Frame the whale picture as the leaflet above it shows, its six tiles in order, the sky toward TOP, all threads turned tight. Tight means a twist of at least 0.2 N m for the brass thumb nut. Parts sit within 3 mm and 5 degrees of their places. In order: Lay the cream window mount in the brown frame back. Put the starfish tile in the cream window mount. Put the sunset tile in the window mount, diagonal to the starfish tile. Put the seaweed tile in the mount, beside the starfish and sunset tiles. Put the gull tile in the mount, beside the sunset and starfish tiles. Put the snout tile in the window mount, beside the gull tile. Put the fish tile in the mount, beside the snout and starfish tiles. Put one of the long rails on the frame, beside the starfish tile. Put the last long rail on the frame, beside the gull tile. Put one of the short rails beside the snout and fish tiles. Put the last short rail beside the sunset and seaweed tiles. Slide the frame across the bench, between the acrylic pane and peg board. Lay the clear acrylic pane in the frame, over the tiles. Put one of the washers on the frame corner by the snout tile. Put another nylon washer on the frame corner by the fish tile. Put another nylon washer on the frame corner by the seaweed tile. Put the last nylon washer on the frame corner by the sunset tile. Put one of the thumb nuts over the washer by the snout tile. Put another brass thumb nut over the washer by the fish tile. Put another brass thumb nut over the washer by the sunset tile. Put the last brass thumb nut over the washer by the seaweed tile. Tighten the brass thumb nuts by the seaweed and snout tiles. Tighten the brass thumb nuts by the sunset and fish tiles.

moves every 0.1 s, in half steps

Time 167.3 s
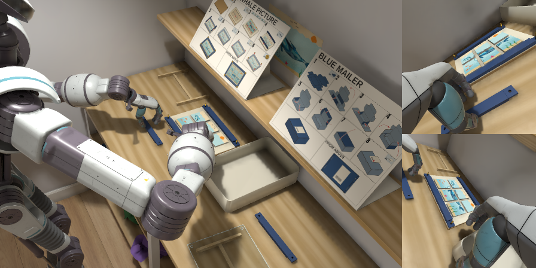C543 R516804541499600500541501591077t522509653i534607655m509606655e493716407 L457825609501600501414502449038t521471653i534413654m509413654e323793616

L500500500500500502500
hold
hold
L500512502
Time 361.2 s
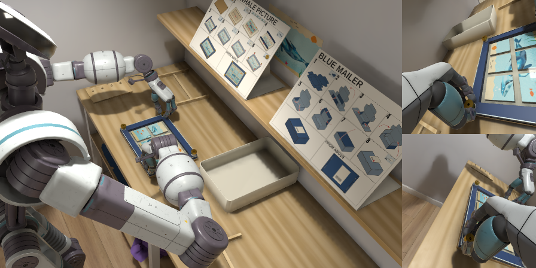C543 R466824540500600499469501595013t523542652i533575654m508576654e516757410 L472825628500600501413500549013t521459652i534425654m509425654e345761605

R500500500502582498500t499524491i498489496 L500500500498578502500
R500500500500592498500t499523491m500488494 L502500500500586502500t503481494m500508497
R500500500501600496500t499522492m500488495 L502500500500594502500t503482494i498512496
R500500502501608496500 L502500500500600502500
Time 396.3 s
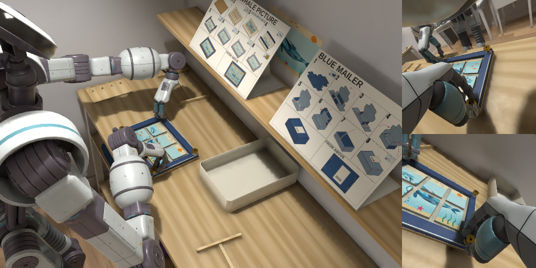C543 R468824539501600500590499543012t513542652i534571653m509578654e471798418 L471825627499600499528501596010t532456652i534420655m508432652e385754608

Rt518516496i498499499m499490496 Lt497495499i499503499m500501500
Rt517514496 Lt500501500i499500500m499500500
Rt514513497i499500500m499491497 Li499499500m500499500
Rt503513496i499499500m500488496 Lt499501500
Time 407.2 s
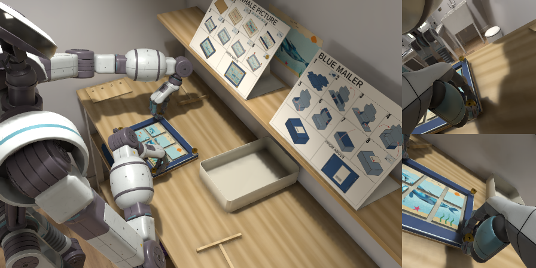C543 R469824538501600500591499542013t522542652i534576654m508574653e472798417 L469825626500600500580500561011t530458653i534423655m508431652e389749610

L498502500502570502500t495477491i497515495m501504498
R502500502t501526490i498486495m500490495 Lt490479492i498516495m501501499
Rt501524491i498487496m500491496 Lt487481493i499515495m501498500
Rt501522492i498488496m500492496 Lt485482494m501497501
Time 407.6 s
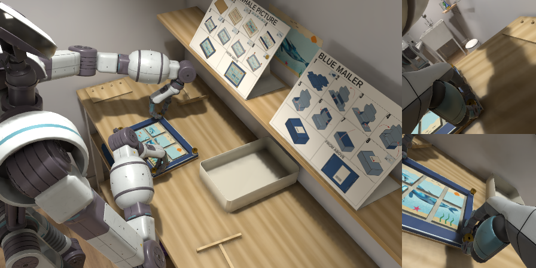C543 R469824538501600500591499542013t522541652i534576654m508573653e472798417 L469825625499600500590501544011t532457653i534421656m508432652e392746611

Rt500521492 Lt484483494i499514496
Rt500521493
Ri497489496m500493497 Lt496485494
Rt500520493 Lt499487495i498514496m501497501
Rt500511497i499494499m500496499 Lt500493498i499507498m500498500
Rt501500500i501500500m500499500 Lt501500500i499500500m499500500
Rt500499500m500500499 Li500499500m500499500
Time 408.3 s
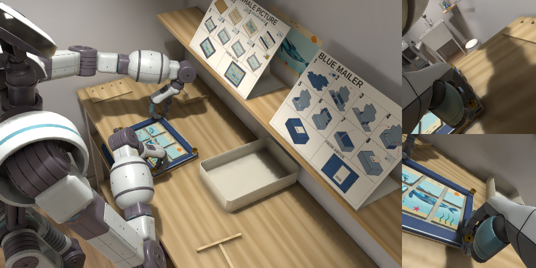C543 R469824538501600500591499542015t523540653i534577655m508574654e472798417 L469825625499600500590501543012t519458652i535420656m508431652e392746611

Ri500501500m500501500 Lt500501500i500499500
Rt499500500 Li500499500m501498500
Rt500499500i500501500m500501500 Lt500501500i500499500m500497500
Rt499495500i500505500m500505500 Lt500505500i500495500m500492501
Rt499490500i499510500m500511500 Lt501510500i500492499m501484502
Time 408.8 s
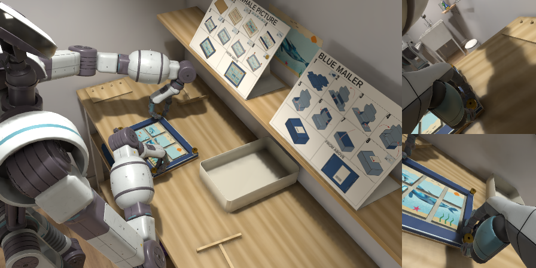C543 R469824538501600500591499542020t523538653i535579654m508577654e472798417 L469825625499600500590501543016t519460653i534418655m508429651e392746611

Ri499511500m501513500 Lt501510501i499490499m501480503
Rt499495500i499510499m501507500 Lt501507501i499492499m501486502
Lt501503500m500496501
Ri500501500m500499500 Lt501501500m500502500
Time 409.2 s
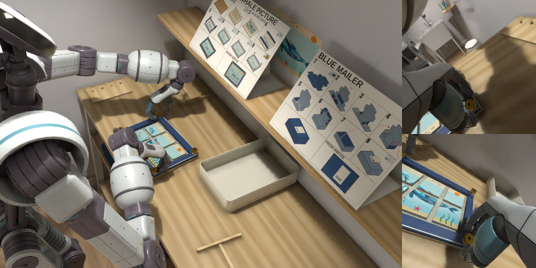C543 R469824538501600500591499542039t521530653i533591654m509587654e472798417 L468825626499600500590501543040t520470653i533408654m509411654e392746611

R500496500i500496501m500499501 L500498500i500503500m500503500
R500490500 L500492500i500505500
R500476500 L500480500i500505500e496482510
R500462500 L500470500e495470515
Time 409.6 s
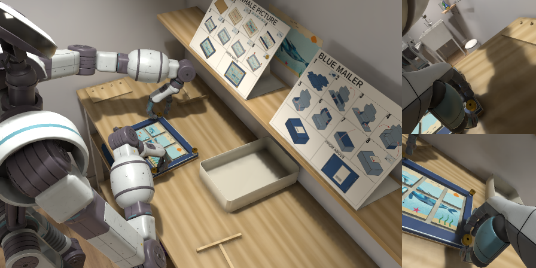C543 R469822538501600500591499542037t521530653i533587655m509587655e473798417 L468824626499600500590501543037t521470653i533411654m509414654e391745612

R500454500i500499500 L500464500e495468515
R498458500 L500466500e496472513
R500472500 L500476500e498480510
R500488500 L500490500
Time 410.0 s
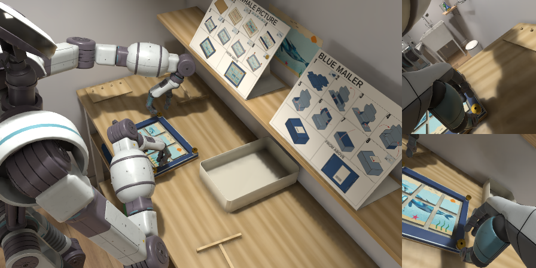C543 R469814538501600500591499542037t521530653i533586655m509587655e474797421 L468817626500600500590500543037t521470653i533413654m509414654e390739615

hold
hold
hold
hold
R511496508500490500500 L493500495500492500500e493490505
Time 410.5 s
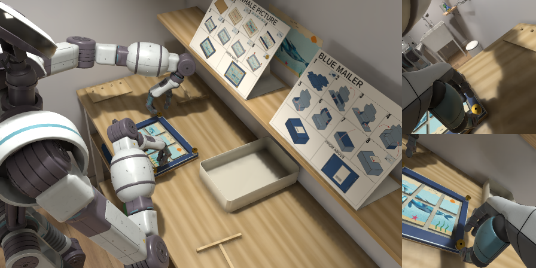C543 R469813538501600500591500542037t521530653i533586655m509587655e474797421 L468816626499600500590501543036t521470653i533413654m509414654e390739615

R523492518500480500500 L486500489500480500500e481480513
R542486530500464502500 L474500483498466500500e466472519
R554486540500450502500 L464504475498452500500e448482519
R567484548502440500500 L456500472498440500500e428494516
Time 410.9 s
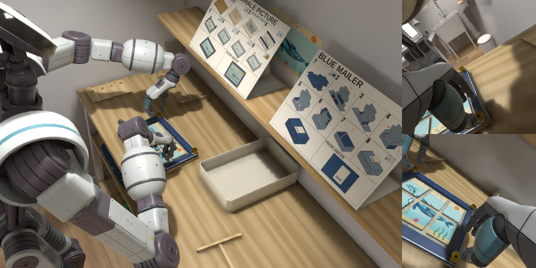C543 R477810544501600499577500563037t521530653i533586655m509587655e484790420 L464816623500600501578500563036t521470653i533413654m509414654e384734618

R571490549502436502500 L451502467498436500500e415502512
R574496551502434502500 L449502467498434500500e407500510
R576502552502432502500 L451502467496434499500e401494509
R574514551502432502500 L451504467496434499500e396498502
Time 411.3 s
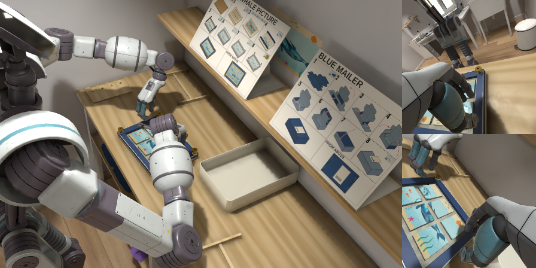C543 R491810555501600498539501592037t521530653i533586655m509587655e500776419 L453817616499600501541500591036t521470653i533413654m509414654e365734621

R576520552502434502500 L451504467496434499500e391494499
R572524551504438503500 L451502467498434500500
R563530544504444503500 L449504465498434500500
R551524535504458503500 L449500465498434498500
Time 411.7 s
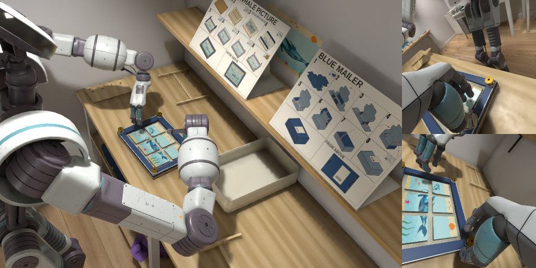C543 R505815564501600499499501600037t521530653i533586655m509587655e510765425 L445818610498600501500499600036t521470653i533413654m509414654e343730620

R534516524502472500500 L449500467496434497500
R514510511502486500500 L449502467496434497500
R504502503 L451502465498434498500
L453500465498438498500
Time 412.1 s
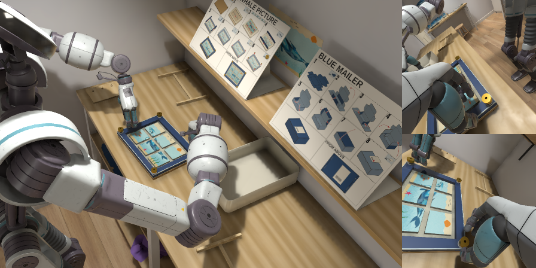C543 R511817568500600500481500598037t521530653i533586655m509587655e512762429 L433818602499600500448499586036t521470653i533413654m509414654e322719619

L459500468498444498500
L467502478498458500500
L478502486498472500500
hold
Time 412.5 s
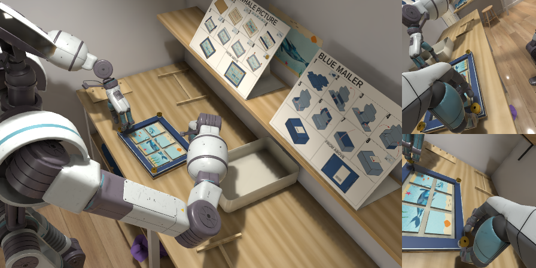C543 R511817568500600500481500598037t521530653i533586655m509587655e512762429 L427818597499600500425499566036t521470653i533413654m509414654e312708617

L496500497500496498500
hold
hold
R498516500498470500500t500501500i500498500m500498500e513478519 L500518498500490500500t500499500m500501500
